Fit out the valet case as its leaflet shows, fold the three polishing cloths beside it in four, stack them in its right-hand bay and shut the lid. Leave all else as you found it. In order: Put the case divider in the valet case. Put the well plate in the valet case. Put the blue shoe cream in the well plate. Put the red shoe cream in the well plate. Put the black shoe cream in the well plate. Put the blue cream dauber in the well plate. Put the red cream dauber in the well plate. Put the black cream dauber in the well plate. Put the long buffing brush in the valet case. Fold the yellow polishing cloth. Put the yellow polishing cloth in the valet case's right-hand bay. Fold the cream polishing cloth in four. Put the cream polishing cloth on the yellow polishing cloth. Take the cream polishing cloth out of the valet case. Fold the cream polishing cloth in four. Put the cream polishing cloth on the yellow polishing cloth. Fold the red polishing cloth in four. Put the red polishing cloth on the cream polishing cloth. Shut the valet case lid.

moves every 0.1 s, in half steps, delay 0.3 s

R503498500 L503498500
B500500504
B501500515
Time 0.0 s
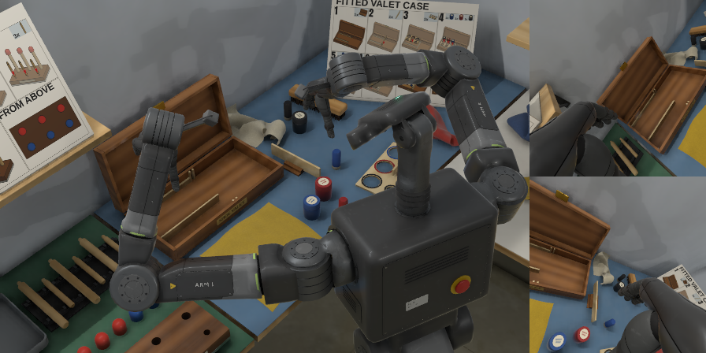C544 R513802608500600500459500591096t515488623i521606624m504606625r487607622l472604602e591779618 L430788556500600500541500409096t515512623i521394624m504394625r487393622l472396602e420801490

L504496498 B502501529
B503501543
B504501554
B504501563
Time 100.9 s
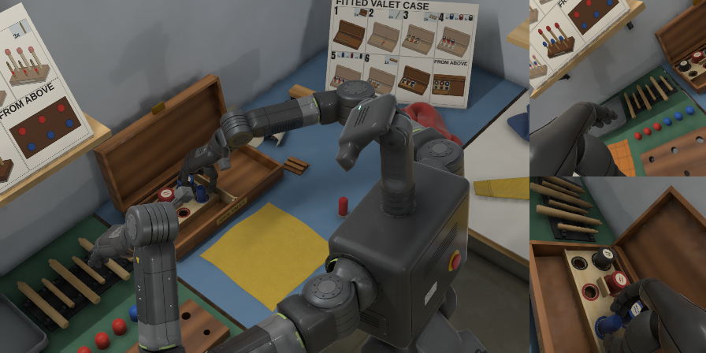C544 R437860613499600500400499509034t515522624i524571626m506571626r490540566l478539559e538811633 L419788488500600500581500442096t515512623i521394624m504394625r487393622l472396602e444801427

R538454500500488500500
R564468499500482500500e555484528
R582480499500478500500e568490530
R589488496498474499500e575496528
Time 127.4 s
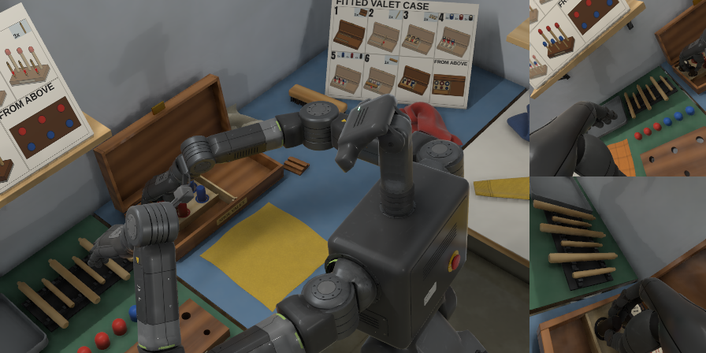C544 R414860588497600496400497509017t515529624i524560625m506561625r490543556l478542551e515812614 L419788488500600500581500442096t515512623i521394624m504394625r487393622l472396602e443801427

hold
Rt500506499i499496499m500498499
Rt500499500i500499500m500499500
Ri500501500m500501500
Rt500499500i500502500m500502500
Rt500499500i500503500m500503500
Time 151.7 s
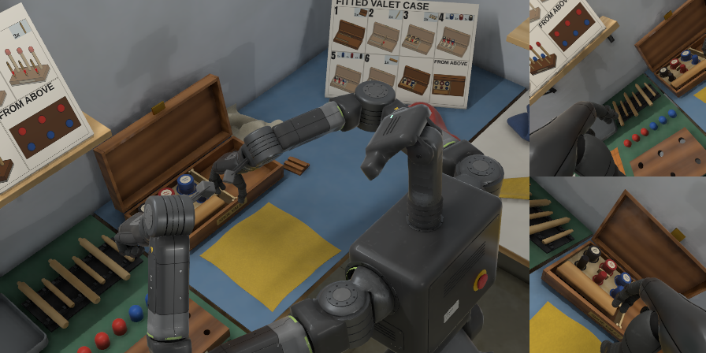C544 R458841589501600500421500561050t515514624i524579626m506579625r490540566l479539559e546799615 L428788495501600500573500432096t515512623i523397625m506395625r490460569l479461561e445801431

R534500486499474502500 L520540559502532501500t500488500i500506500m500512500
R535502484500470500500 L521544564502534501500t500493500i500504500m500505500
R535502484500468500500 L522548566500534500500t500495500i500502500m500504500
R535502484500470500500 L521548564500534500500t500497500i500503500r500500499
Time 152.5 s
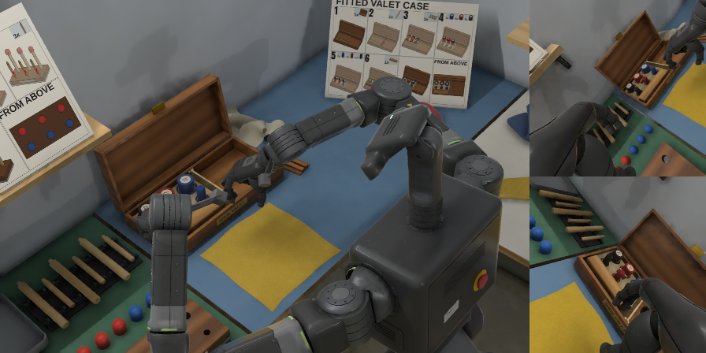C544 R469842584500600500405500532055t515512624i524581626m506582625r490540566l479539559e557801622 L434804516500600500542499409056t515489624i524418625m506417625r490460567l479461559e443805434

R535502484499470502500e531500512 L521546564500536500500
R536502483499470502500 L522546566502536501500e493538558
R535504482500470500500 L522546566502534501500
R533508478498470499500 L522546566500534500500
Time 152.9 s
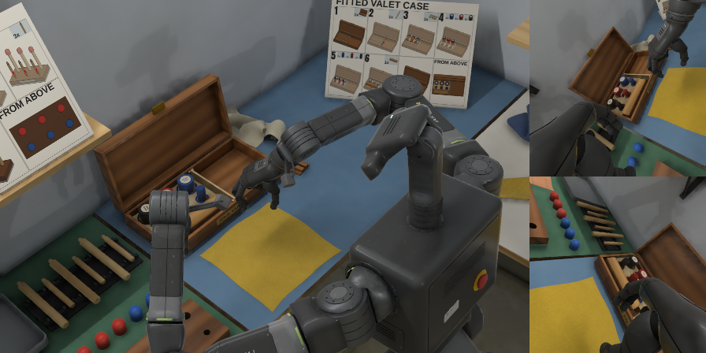C544 R476843580500600500401500510055t515512624i524581626m506582625r490540566l479539559e564803625 L438814530500600500517499402055t515488624i524419625m507418625r490460566l479461559e441811444

R529514472498468499500 L527548567500532500500
R528518471500468500500 L531550568502532501500
R526520467500470500500 L532550566502530501500
R526520464500470500500 L534550567500530500500
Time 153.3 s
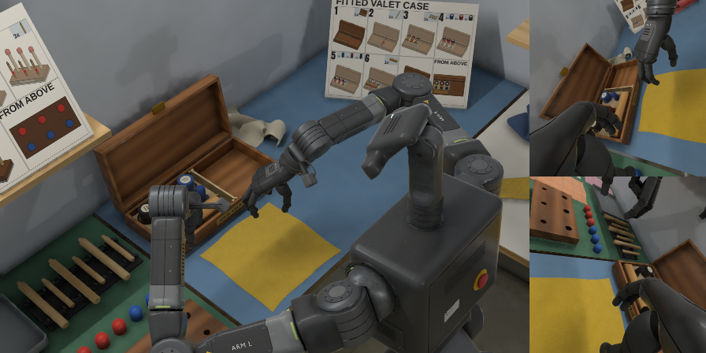C544 R483844576500600500401500488055t515512624i524581626m506582625r490540566l479539559e570803627 L441824544500600499492499400055t515488624i524419625m507418625r490460566l479461559e439818456

R524520463500470500500 L535550566500528500500
R523522465500470500500 L535550566502528501500
R523522465498470499500 L535550566502530501500
R523520465498470499500 L535548566500530500500
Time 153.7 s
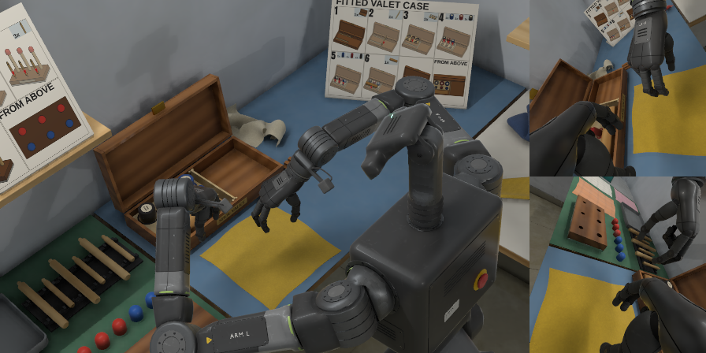C544 R488849569500600500406500466055t515512624i524581626m506582625r490540566l479539559e572806627 L448835558500600500470500405055t515488624i524419625m507418625r490460566l479461559e440824469

R524522463500468500500 L535550566500528500500
R523522465499470502500 L535550566502528501500
R523526467499472502500 L533552564502528501500
R519532472500476500500 L531554558502526501500
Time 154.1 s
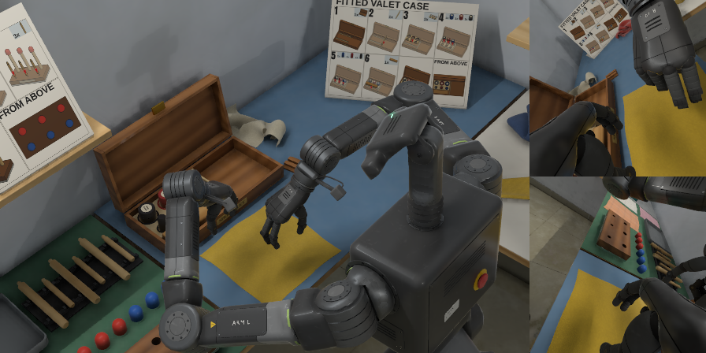C544 R493854562500600500416500446055t515512624i524581626m506582625r490540566l479539559e571810627 L455846572500600499450499413055t515488624i524419625m507418625r490460566l479461559e443829483

R512540481500484500500 L520554539502516501500
R506546489e498522496 L511556519500508500500
R504542495500498500500 L503548505
R501530498 L503536500
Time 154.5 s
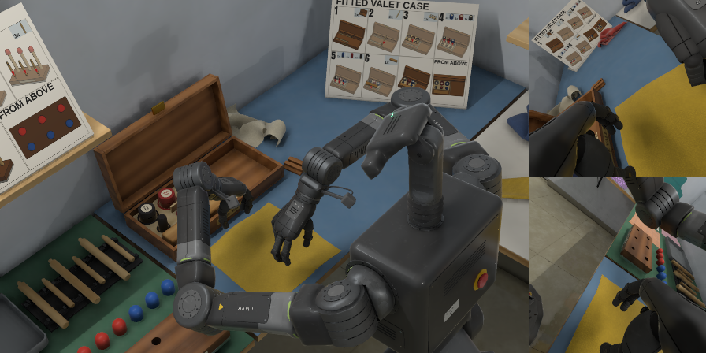C544 R497860556500600500428500430055t515512624i524581626m506582625r490540566l479539559e570814626 L461858586500600500434500425055t515488624i524419625m507418625r490460566l479461559e449832497

R501514498
L502504497
R501498498
hold
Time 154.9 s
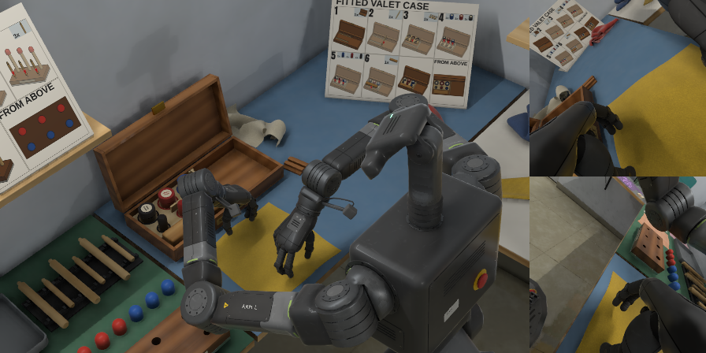C544 R498868554500600500431500428055t515512624i524581626m506582625r490540566l479539559e570818625 L462868588500600499431500428055t515488624i524419625m507418625r490460566l479461559e452836499

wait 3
R500498497 L501496498
hold
L501496498
hold
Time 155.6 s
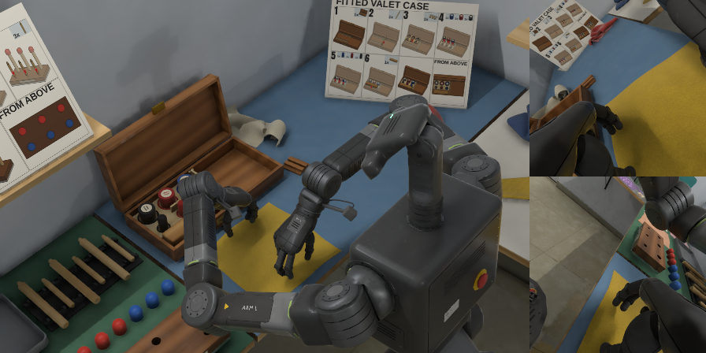C544 R498869554500600500431500428055t515512624i524581626m506582625r490540566l479539559e571818625 L463869588500600500431500427055t515488624i524419625m507418625r490460566l479461559e452836498

hold
R501502498 L501500498
R501504498 L501502498503502500500
R501506498 L501506498
R501508498 L500508497
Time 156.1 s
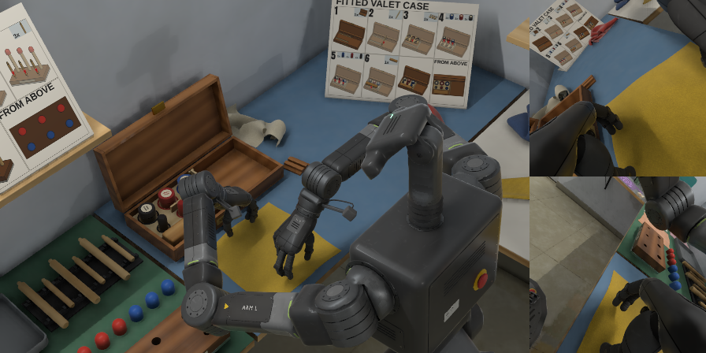C544 R497869554500600500431500428055t515512624i524581626m506582625r490540566l479539559e570818625 L463869588500600500431500427055t515488624i524419625m507418625r490460566l479461559e452836498

R501510498499500502500 L500510497
R501512498 L500512500
R502510501 L500510500501500498500
R502510501 L501510498
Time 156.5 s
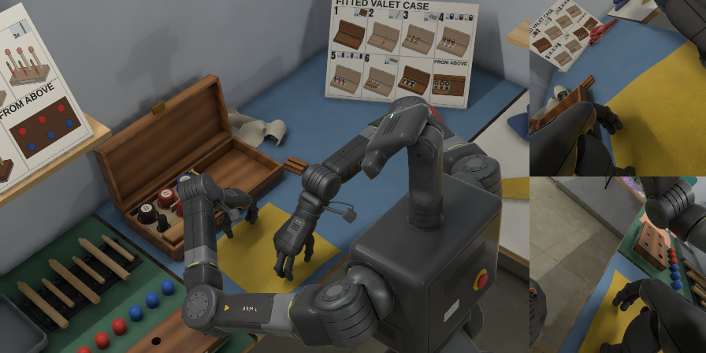C544 R497871554500600500431500428055t515512624i524581626m506582625r490540566l479539559e570819625 L462870588500600501431501428055t515488624i524419625m507418625r490460566l479461559e452837498

R501508498 L501506498
R501504498499500502500 L501504498
R501504498
hold
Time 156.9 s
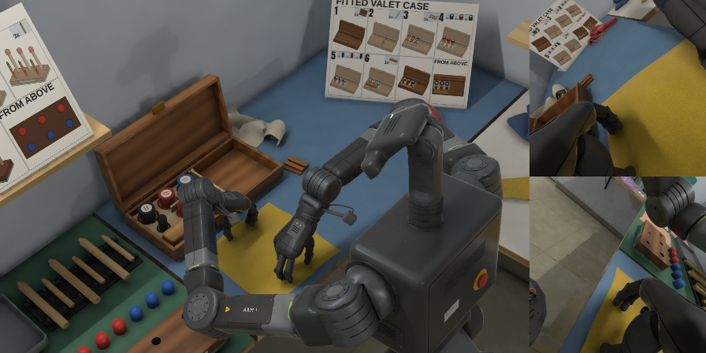C544 R497873554499600499431499428055t515512624i524581626m506582625r490540566l479539559e571821625 L462873588501600501431502428055t515488624i524419625m507418625r490460566l479461559e452838498

Rt500501500 Lm499500500
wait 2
Rt500502500i500499500m500499500 Lt500499500i500501500m500501500
Rt500506500i500495500m500495500 Lt500495500i500505500m500505500
Rt500505500
Rt500505500i500495500m500495500 Lt500495500i500505500m500505500
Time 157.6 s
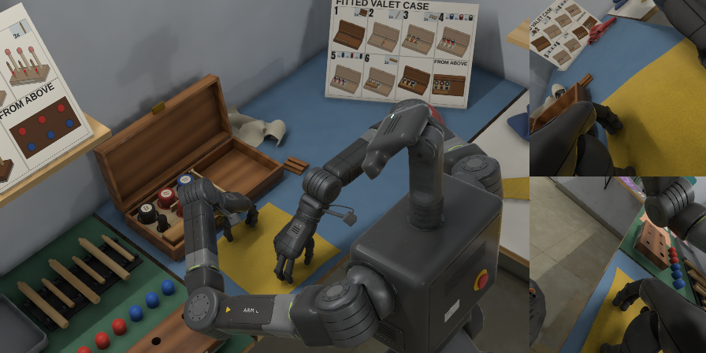C544 R497873554499600499431499428056t515511624i524581626m506582625r490540566l479539559e571821625 L462873588501600501431501428055t515488624i524419625m506419625r490460566l479461559e453839498

Rt500505500i500494500m500495500 Lt500496500i500505500m500505500
Ri500494500m500495500 Lt500496500i500505500m500505500
Rt500505500i500494500m500495500 Lt500496500i500505500m500505500
Rt500505500i500494500m500495500 Lt500496500i500505500m500505500
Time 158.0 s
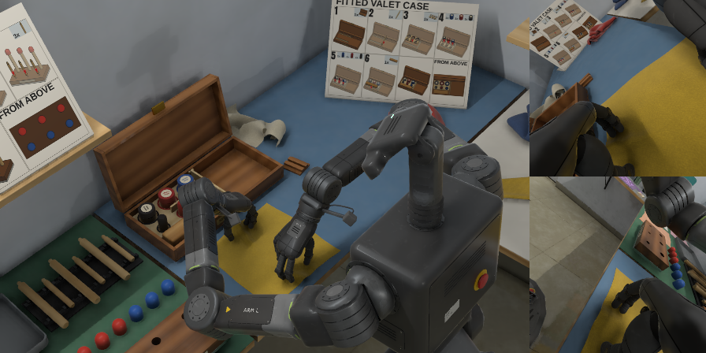C544 R497873554499600499431499428048t515513624i524576626m506577625r490540566l479539559e571821625 L462873588501600501431501428045t515485624i524424625m506424625r490460566l479461559e453839498

Ri500494500m500495500 Lt500495500i500505500m500505500
Rt501505500i500494500m500495500 Lt500495500i500505500m500505500
Rt501505500i500494500m501495500 Lt500495500i500505500m500505500
Rt501505500i500494500m501495500 Lt500495500i500505500m500505500
